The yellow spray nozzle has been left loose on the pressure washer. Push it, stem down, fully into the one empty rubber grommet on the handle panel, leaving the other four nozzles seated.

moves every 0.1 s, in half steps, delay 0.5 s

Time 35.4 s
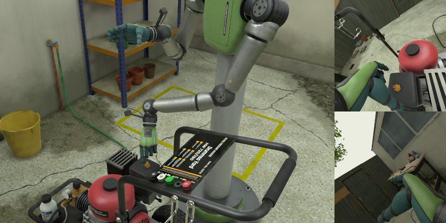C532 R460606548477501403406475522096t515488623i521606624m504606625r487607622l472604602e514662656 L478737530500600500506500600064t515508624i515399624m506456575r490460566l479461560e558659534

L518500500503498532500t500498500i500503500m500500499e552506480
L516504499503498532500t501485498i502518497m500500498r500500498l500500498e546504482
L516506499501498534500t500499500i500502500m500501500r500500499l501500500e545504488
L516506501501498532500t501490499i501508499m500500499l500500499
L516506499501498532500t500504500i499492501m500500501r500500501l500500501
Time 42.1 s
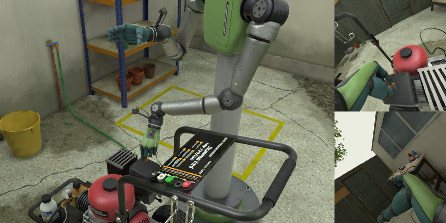C532 R460606548476501403406475522096t515488623i521606624m504606625r487607622l472604602e514662656 L476739532494600499523503597002t515469625i517447626m506456569r490459561l479460555e559659533

L498502500499504488500e473484512
hold
hold
hold
L500502500
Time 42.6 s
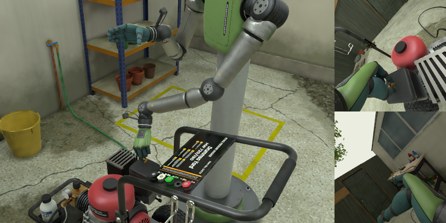C532 R460606548476501403406475522096t515488623i521606624m504606625r487607622l472604602e514662656 L475741533522597493530500595002t516469625i517447626m506456569r490459561l479460555e542651538

L502504498502498504500
L506508499501498508500
L508510497501500508500e512506479
L504510500501500506500e504500482
L500508500e496496496
L494506503e489494507
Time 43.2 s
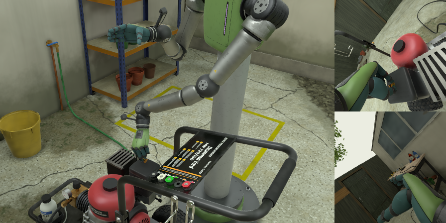C532 R460606548477501403406475522096t515488623i521606624m504606625r487607622l472604602e514662656 L475742533525597492531499595002t516469625i517447626m506456569r490459561l479460555e541651538

L502500498e502502498
L504496496
hold
hold
hold
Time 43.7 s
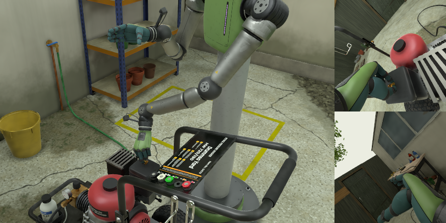C532 R460606548477501403406475522096t515488623i521606624m504606625r487607622l472604602e514662656 L475744533519598493531500595002t516468625i517447626m506456569r490459561l479460555e542651536

hold
L496504504
L492506503
L492508503e483488511
L494508501e481488508
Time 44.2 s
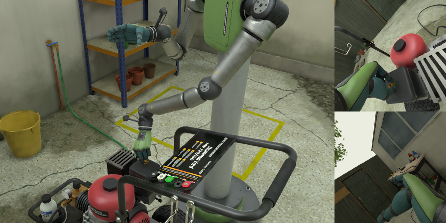C532 R460606548477501403406475522096t515488623i521606624m504606625r487607622l472604602e514662656 L476744532520598494531500595002t516468625i517447626m506456569r490459561l479460555e543651535

L496508502e487492509
L496506500e489494507
L498504500e492494503
Lt501496499i500503499e494496499
Lt500499500i500501500
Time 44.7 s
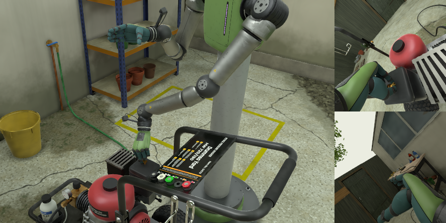C532 R460606548477501403406475522096t515488623i521606624m504606625r487607622l472604602e514662656 L474745533520598493531500595002t516468625i517447626m506456569r490459561l479460555e539649537

Lt500501500i500499500
Lt500501500i500498500
Lt500501500i500497501
Lt500502500i499495501
Lt500505499i499490500m500500501r500500501l500500501
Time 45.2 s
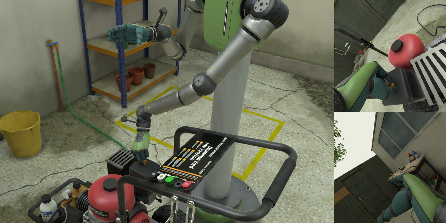C532 R460606548477501403406475522096t515488623i521606624m504606625r487607622l472604602e514662656 L473746533520598493531500595002t516469625i517447626m506456569r490459561l479460555e537648538

Lt500504499i499489499m500500503r500500502l500500502
Lt500501500i499492499m500500504l500501503
Lt500497500i499496499m500500502r500500502
Lt499495500i499500500m500500502r500500502l500500502
L500492500m500500502r500500502
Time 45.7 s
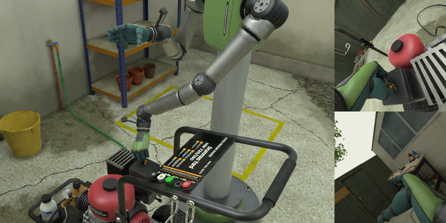C532 R460606548477501403406475522096t515488623i521606624m504606625r487607622l472604602e514662656 L474746533520598494531500595006t516472625i517445627m506456569r490459561l479460555e537648538

L502480500t500502500i500496500r500500502l501500501
L504468496t500509500i500491500e508498451
L506464497t500513500i500487500e503492444
L504476498
L502492500t500505500
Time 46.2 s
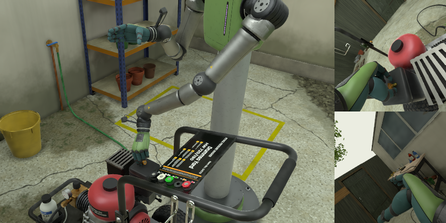C532 R460606548477501403406475522096t515488623i521606624m504606625r487607622l472604602e514662656 L474746533520598494531500595010t515471624i515436626m506457573r490459564l478461559e538648537

hold
hold
L504500498503500510500
L508498499508502521500
L512496495512502527500
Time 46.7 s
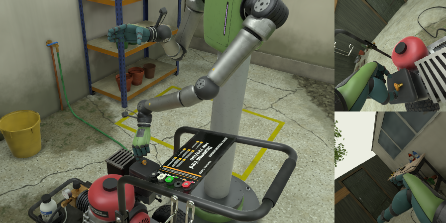C532 R460606548477501403406475522096t515488623i521606624m504606625r487607622l472604602e514662656 L474739533519598493531500595028t515483624i515423626m506456574r490459566l479461559e539647528

L514496497511500531500
L516498497513500533500
L516500497513502535500
L514500495513502535500
L516502495513502535500e549504462
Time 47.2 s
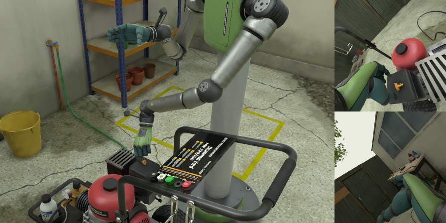C532 R460606548477501403406475522096t515488623i521606624m504606625r487607622l472604602e514662656 L475738532509600497531500595029t515484624i515423626m506456574r490459566l479461559e546650520

L516504495513500533500
L514506495513500533500
L514506497511502533500
L514506497511502535500
L512508497513500535500
